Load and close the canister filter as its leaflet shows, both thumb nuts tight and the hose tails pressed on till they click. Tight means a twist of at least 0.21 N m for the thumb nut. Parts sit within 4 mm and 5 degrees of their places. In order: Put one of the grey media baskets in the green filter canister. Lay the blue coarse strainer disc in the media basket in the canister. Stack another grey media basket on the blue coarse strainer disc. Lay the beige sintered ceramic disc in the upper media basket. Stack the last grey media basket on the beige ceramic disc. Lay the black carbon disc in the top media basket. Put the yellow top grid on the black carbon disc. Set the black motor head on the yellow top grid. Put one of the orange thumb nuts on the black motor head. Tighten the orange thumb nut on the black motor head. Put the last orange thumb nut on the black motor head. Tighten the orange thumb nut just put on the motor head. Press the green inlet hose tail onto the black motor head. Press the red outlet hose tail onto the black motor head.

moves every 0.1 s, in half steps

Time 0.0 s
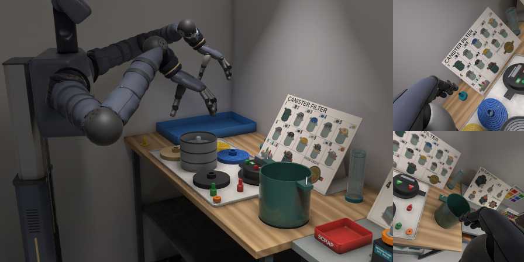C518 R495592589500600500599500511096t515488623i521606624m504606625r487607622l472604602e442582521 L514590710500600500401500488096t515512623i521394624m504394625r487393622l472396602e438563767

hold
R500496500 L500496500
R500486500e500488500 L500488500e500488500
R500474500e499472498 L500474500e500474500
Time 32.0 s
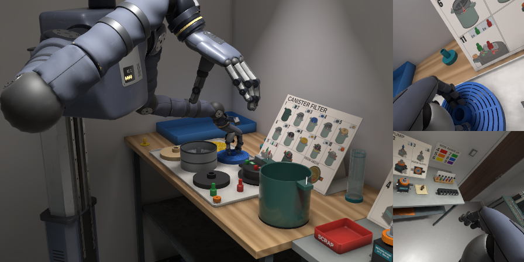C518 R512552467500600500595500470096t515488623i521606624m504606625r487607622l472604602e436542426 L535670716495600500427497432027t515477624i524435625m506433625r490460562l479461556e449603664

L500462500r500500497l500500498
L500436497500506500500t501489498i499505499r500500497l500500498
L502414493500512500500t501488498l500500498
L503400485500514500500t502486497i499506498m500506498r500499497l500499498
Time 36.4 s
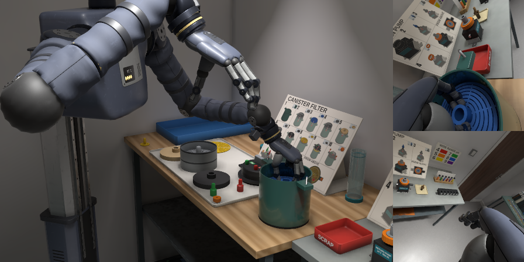C518 R512552467500600500595500470096t515488623i521606624m504606625r487607622l472604602e436542426 L568650587498600505409496540027t515476624i524435625m506433625r490457556l478459551e491603653

L498566501
L498558501
L499552498
L500540500
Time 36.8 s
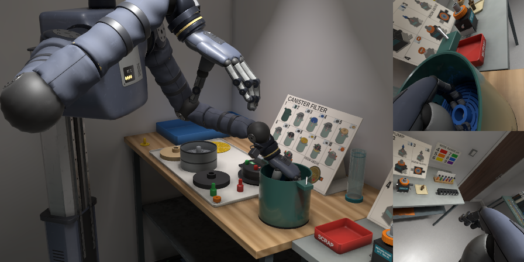C518 R512552467500600500595500470096t515488623i521606624m504606625r487607622l472604602e436542426 L567663587498600505409496540027t515476624i524435625m506433625r490457556l478459551e489605650

L500526500
L500516500
L500512500
L500506500
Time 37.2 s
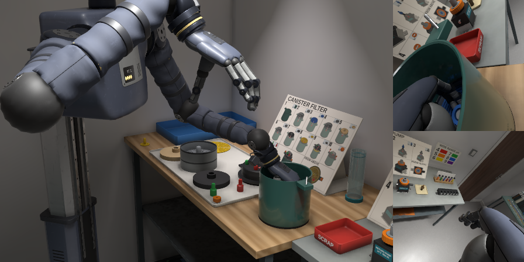C518 R512552467500600500595500470096t515488623i521606624m504606625r487607622l472604602e436542426 L567668587498600505409496540027t515476624i524435625m506433625r490457556l478459551e488606649

hold
hold
L498500501t500492499i499504499m500504499
Lt500499500i500500501m500500501
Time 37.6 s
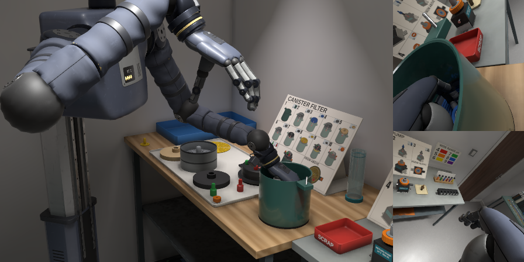C518 R512552467500600500595500470096t515488623i521606624m504606625r487607622l472604602e436542426 L567668587498600505409496540028t515477624i524435625m506433625r490457556l478459551e488607649

Lt500501500i500499500m500498500
Lt500502500i500497500m500497500
Lt500503499i500496499m500496499
Lt500507500i500490500m500492500r500501502l500501501
Lt500505500i500492500m500493500r500502504l500501504
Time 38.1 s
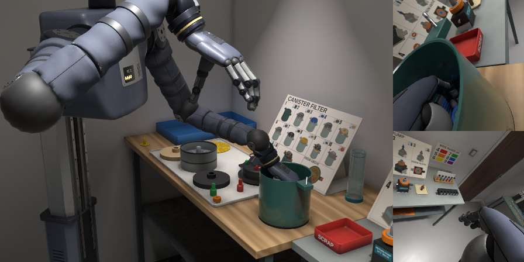C518 R512552467500600500595500470096t515488623i521606624m504606625r487607622l472604602e436542426 L567668587498600505409496540038t515481624i524429625m506428625r490458557l478459551e488607649

Lt500502500r500501503l500501503
Lr500501506l501501505
Lr500501505l501501504
Lr500501505l501501504
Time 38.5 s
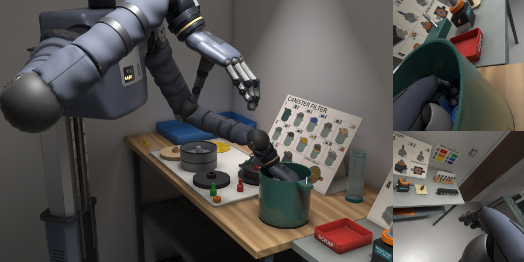C518 R512552467500600500595500470096t515488623i521606624m504606625r487607622l472604602e436542426 L567668587498600505409496540045t515483624i524424625m506423626r490460563l478461557e488607649

L500498500r500500502
L500490500r500500501
L500474500
L500454500t500495500i500505500m500506500
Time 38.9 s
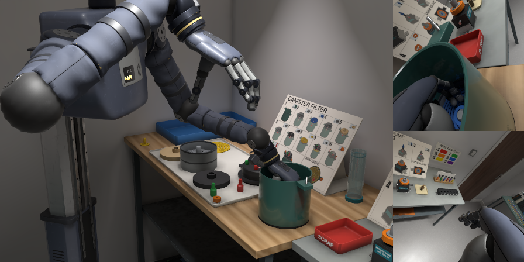C518 R512552467500600500595500470096t515488623i521606624m504606625r487607622l472604602e436542426 L567666587498600505409496540045t515483624i524424625m506423626r490460566l479461559e488606649

L500432500
L500418500i500504500
L500414500
L497410505500494500500t500494499i500504499m500504499r500500499l500499499
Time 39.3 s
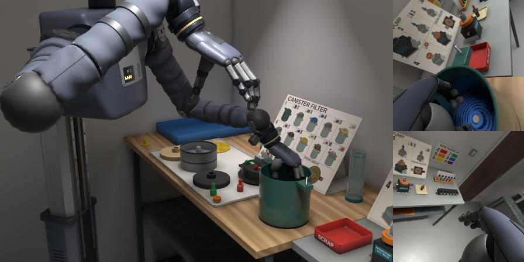C518 R512552467500600500595500470096t515488623i521606624m504606625r487607622l472604602e436542426 L567649587499600505409497540035t515479624i524429625m506429626r490460566l479461559e491603653

L492404516500482500500t500499500i500501500m500501500r500500501l500500501
L481408530500474500500t500494499i500504499m500503499r500500499l500500499
L467420552500468500500t500502500i500498500m500498500r500500501l500500501
L456438570500466500500
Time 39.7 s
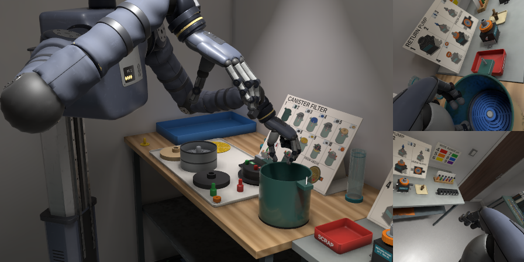C518 R512552466500600500595500470096t515488623i521606624m504606625r487607622l472604602e436542426 L563629593499600504403498523028t515474623i524432625m506431625r490460565l478461559e490600658

L451458580500464500500t500503501
L450474582500462500500
L450486582500462500500l501500500
L451494580500462500500
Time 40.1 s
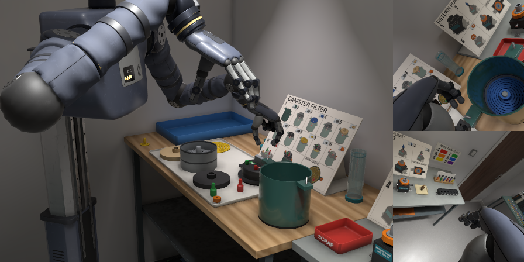C518 R512552467500600500596500470096t515488623i521606624m504606625r487607622l472604602e436542426 L552622611498600503400498496033t515477624i524429625m506429625r490460566l478461560e479597668

L452500578501462502500
L454506577501462502500
L454508574500462500500e433484525
L454512574502462499500
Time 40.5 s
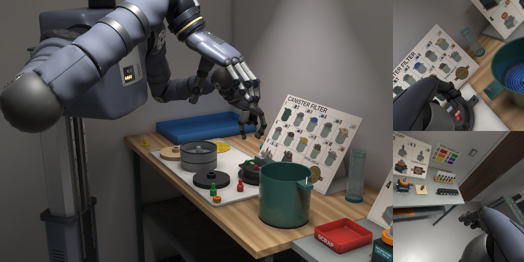C518 R512552467500600500595500470096t515488623i521606624m504606625r487607622l472604602e436542426 L542623627498600502405498468033t515477624i524429625m506429625r490460566l479461560e464594674

L456512573502462499500
L457514572500462500500
L456516570500462500500
L456518570502462499500
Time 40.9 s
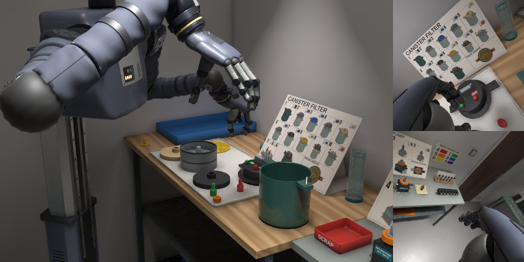C518 R512552467500600500595500470096t515488623i521606624m504606625r487607622l472604602e436542425 L532626643498600501418499442033t515477624i524429625m506429625r490460566l479461560e448592675

L456518570502464499500
L456520570500464500500e439492490
L455522572500462500500e443492486
L454524574502462499500e444494481
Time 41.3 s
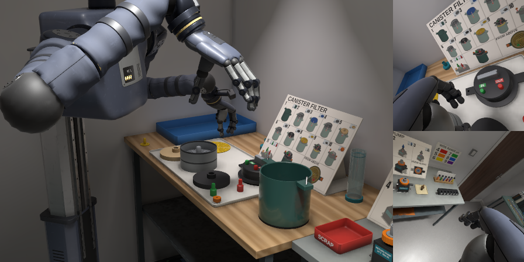C518 R512552467500600500595500470096t515488623i521606624m504606625r487607622l472604602e436542426 L522630658499600500438499422033t515477624i524429625m506429625r490460566l479461560e434591672

L453526576502464499500e446494476
L451528577500464500500e449496474
L449532578500462500500e456496473
L449536581500462500500e460496475
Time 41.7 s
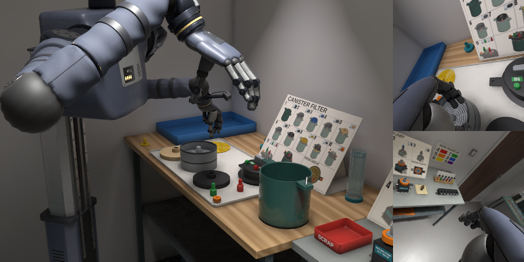C518 R512552467500600500595500470096t515488623i521606624m504606625r487607622l472604602e436542426 L511636675499600499462499408033t515477624i524429625m506429625r490460566l479461560e422590666

L449538584502466499500
L452540578502470499500
L456538567500474500500
L467532549500482500500
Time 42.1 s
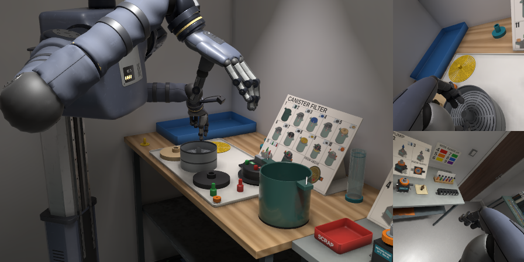C518 R512552467500600500595500470096t515488623i521606624m504606625r487607622l472604602e436542426 L501645692500600499484499401033t515477624i524429625m506429625r490460566l479461560e416590661

L482524529503490500500
L493516513503494500500e500500500
hold
hold
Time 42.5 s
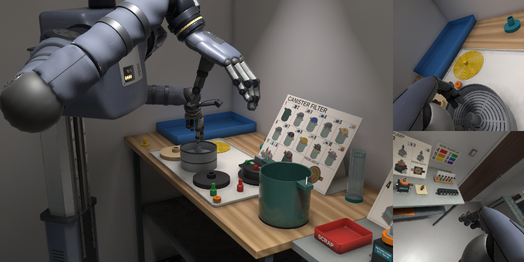C518 R512552467500600500595500470096t515488623i521606624m504606625r487607622l472604602e436542425 L498649696500600500490500401033t515477624i524429625m506429625r490460566l479461560e415590661

hold
L502514499
L502530499
L502540499
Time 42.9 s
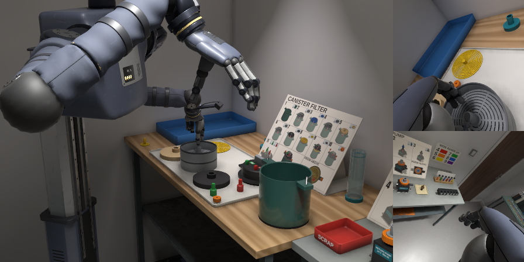C518 R512552467500600500595500470096t515488623i521606624m504606625r487607622l472604602e436542425 L498652696500600500490500401033t515477624i524429625m506429625r490460566l479461560e416591660

L503542500t500496500i500503500m500504500
L500536500t500495500
L500526500t500495500i500503500m500505500
L500512500t500496500i500503500m500505500
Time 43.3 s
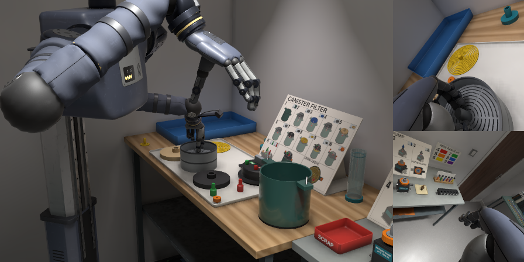C518 R512552467500600500595500470096t515488623i521606624m504606625r487607622l472604602e436542425 L499659696500600500490500401025t515473624i524432625m506433625r490460566l479461560e417594658

Lt500496500i500503500m500505500
Lt500496500i500503500m500505500
Lt500496500i500503500m500505500
Lt500501500i500503501m499500500
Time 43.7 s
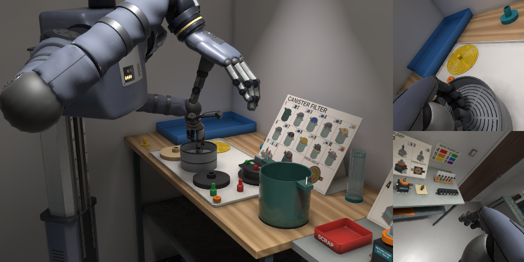C518 R512552467500600500595500470096t515488623i521606624m504606625r487607622l472604602e436542425 L499660696500600500490500401017t515469625i524436625m507438626r490460566l479461560e418594658

Li500503501m500499500
Li500505500
Li500507500
Li500506500
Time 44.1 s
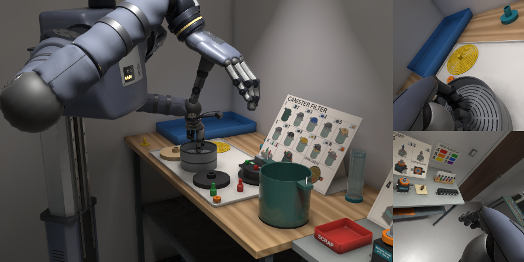C518 R512552467500600500595500470096t515488623i521606624m504606625r487607622l472604602e436542425 L499660696500600500490500401016t515471625i524441626m506437626r490460566l479461560e418594658

Li500506500
Lt500499500i500506500m500501500
Lt500494499i499503499m500503499r500500499l500500499
Lt500493498i499502498r500500497l500500497
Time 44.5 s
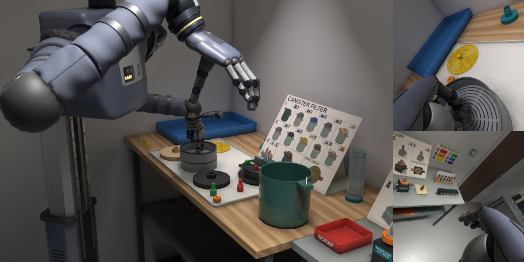C518 R512552467500600500595500470096t515488623i521606624m504606625r487607622l472604602e436542425 L499660696500600500490500401013t515470625i524446627m506438626r490460566l479461560e418594658

Lt500491498i499503498m500505499
Lt501491498i499504498r500500497l501500497
L500498500t501491498m499506498r500500497
L500486500t501490498i499505498r500500497l501499498
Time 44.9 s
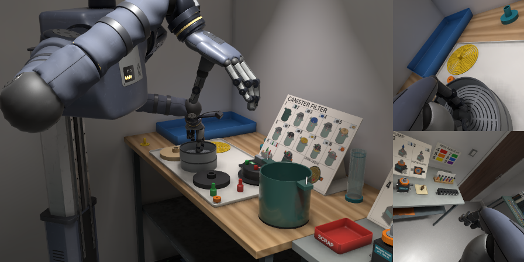C518 R512552467500600500595500470096t515488623i521606624m504606625r487607622l472604602e436542426 L499660696500600500490500401011t515469624i524447626m506439626r490460562l479461556e418594658

L502470499r500500497l500500498e494486512
L507448487499506498500r500500497l500500498
L516434475500514500500i499503499m500507497r500499497l500500498
L528430455500522500500t501489497l500499498
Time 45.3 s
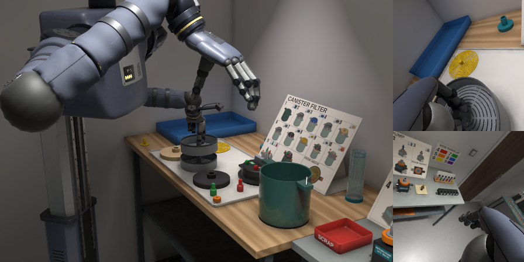C518 R512552467500600500595500470096t515488623i521606624m504606625r487607622l472604602e436542426 L500650693500600500485500401010t515468625i524448625m506439626r490460559l479460553e416590660

L539434439500526500500t502488497i499504499m500508497e511488524
L547442427500528500500t501488496i499505498r500499499l500499499e522494528
L549448423498530501500l500499499e532500528
L553452422498532501500r500499499e542504528
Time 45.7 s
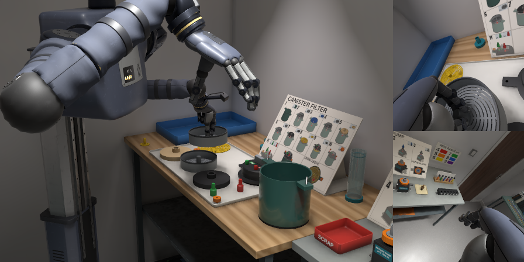C518 R512552467500600500595500470096t515488623i521606624m504606625r487607622l472604602e436542426 L510636678500600500465500406009t515468624i524448625m506439626r490459557l478459552e420589666

L555458421500534500500e551504529
L556462423499534498500e561506529
L558464421499536498500r499499499
L558466421500536500500
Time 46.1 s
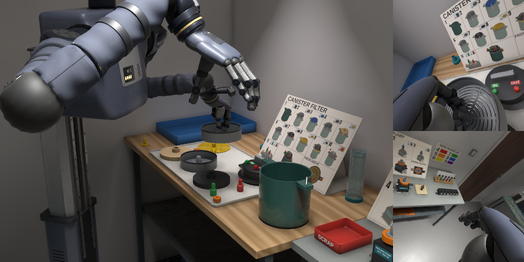C518 R512552467500600500595500470096t515488623i521606624m504606625r487607622l472604602e436542426 L522628661500600500441500419009t515468624i524448625m506439626r490458556l478459551e433591672

L558470421498536501500
L556472420498536501500e585506517
L554474419499536498500e587502513
L550476418499536498500
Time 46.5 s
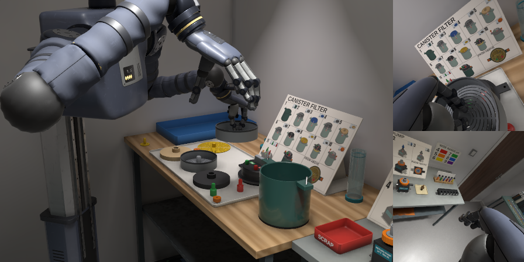C518 R512552467500600500595500470096t515488623i521606624m504606625r487607622l472604602e436542425 L535622643500600500422500438009t515468624i524448625m506439626r490458556l478459551e452592676

L546478416498536501500
L544478414500536500500i499503499m500509496r500499500
L543482413499536498500
L546484410497536500500
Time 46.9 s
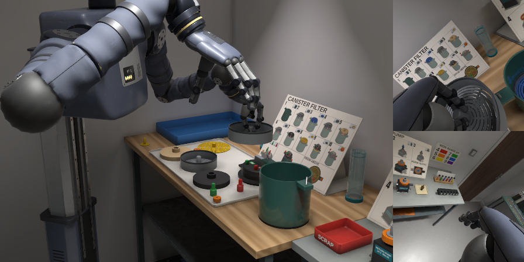C518 R512552467500600500595500470096t515488623i521606624m504606625r487607622l472604602e436542426 L545617625500600501408500461009t515468624i524448625m506439626r490457556l478459551e471595673

L549486410497536500500
L552492411499534498500
L553498409499532498500
L555504411497530500500
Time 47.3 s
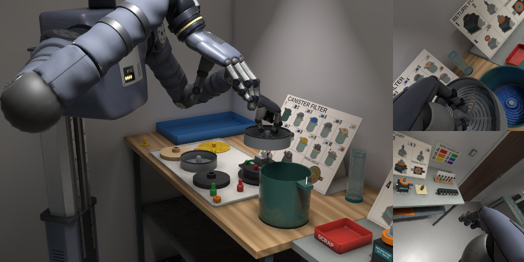C518 R512552467500600500595500470096t515488623i521606624m504606625r487607622l472604602e436542426 L556616605500600501401500486009t515468624i524448625m506439626r490457556l478459551e488598663

L552512414497528500500
L543526428499522498500
L532536447499516498500
L518534471498512501500
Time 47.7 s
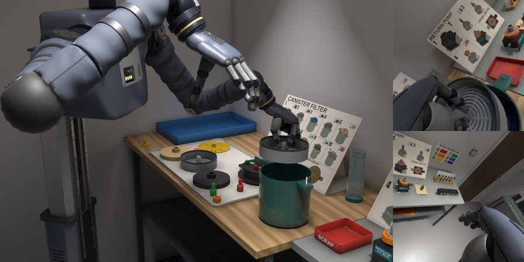C518 R512552466500600500595500470096t515488623i521606624m504606625r487607622l472604602e436542426 L566620590500600500400500503009t515467624i524448625m506439626r490457556l478459551e496600652

L506528488
L502516499499502498500
hold
hold
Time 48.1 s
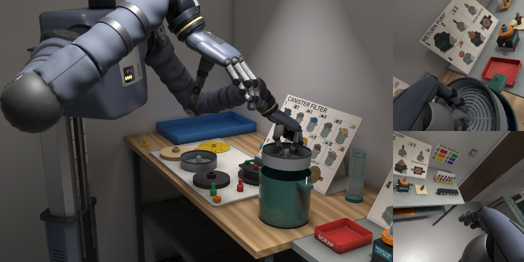C518 R512552467500600500595500470096t515488623i521606624m504606625r487607622l472604602e436542426 L567624588500600500400500507009t515468624i524448625m506439626r490457556l478459551e496601651

hold
L499506496
L499514493
L499520493
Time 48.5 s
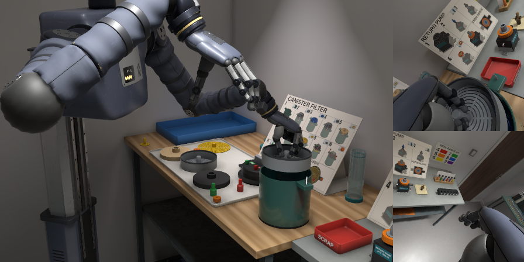C518 R512552467500600500595500470096t515488623i521606624m504606625r487607622l472604602e436542426 L567626587500600500400500507009t515467624i524448625m506439626r490457556l478459551e495602651

L499520493
L499522496
L499522498
L500522500
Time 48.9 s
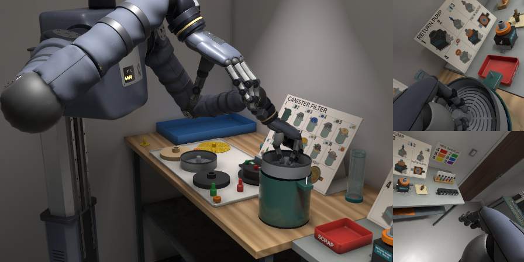C518 R512552467500600500595500470096t515488623i521606624m504606625r487607622l472604602e436542425 L567631586500600500400500507009t515467624i524448625m506439626r490457556l478459551e494603650

L500526500
L500538500m500510495
L500552500
L500562500e486506501
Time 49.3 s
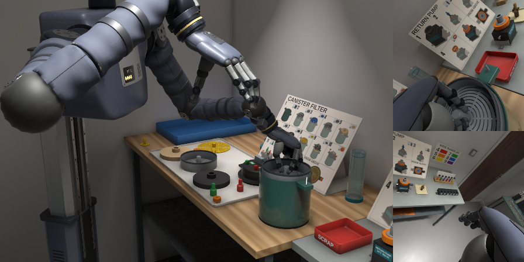C518 R512552467500600500595500470096t515488623i521606624m504606625r487607622l472604602e436542426 L567639586500600500400500507009t515468624i524448625m507439626r490457556l478459551e491605650

L498566501
L500562503
L499556498
L499542498
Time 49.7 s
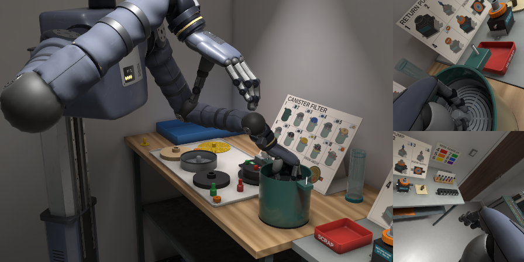C518 R512552467500600500595500470096t515488623i521606624m504606625r487607622l472604602e436542426 L567653586500600500400500507009t515468624i524448625m507439625r490457556l478459551e488606649

L500530500
L500520500
L500512500
L500506500
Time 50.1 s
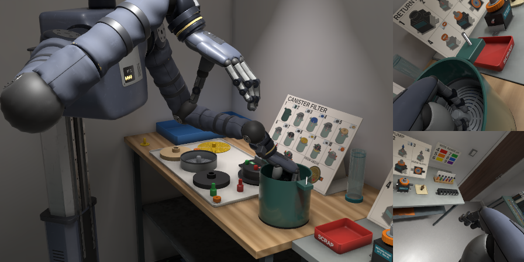C518 R512552467500600500595500470096t515488623i521606624m504606625r487607622l472604602e436542426 L567658586500600500400500507009t515468624i524448625m507439625r490457556l478459551e487607648

hold
hold
Li499502499
Lt500491498m499507497
Lt500497499i500501500m500502499
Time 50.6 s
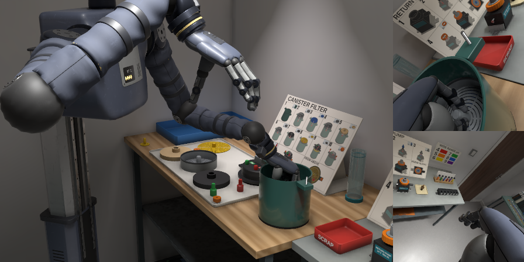C518 R512552467500600500595500470096t515488623i521606624m504606625r487607622l472604602e436542426 L567658586500600500400500507010t515468624i524448625m506439625r490457556l478459551e487608647

Lt500501500i500499500m500499500
Lt500502500i500498500m500498500
Lt500503500i500496500m500497500
Lt500504500i500495500m500496500
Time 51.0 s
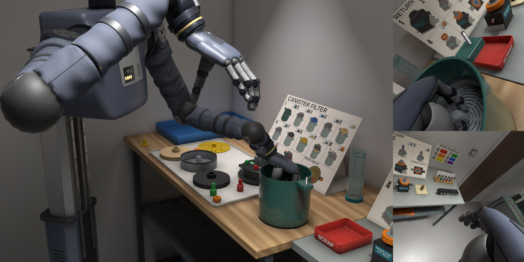C518 R512552467500600500595500470096t515488623i521606624m504606625r487607622l472604602e436542426 L567658586500600500400500507016t515471624i524445625m507436626r490457556l478459551e487607647

Lt500511500i500483500m500489500r500502503l500501501
Li500482500r500501503l501502505
Lt500506500r500502506l500501504
Lr500500504
